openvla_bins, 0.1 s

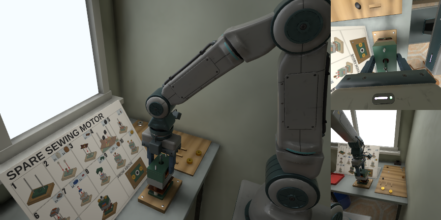R -13 176 714, -1 88 48, 89 23 -40, 62. Base. Camera 626, 1 -87 -48

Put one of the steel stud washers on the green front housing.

128 120 124 128 128 128 143 128 128 128
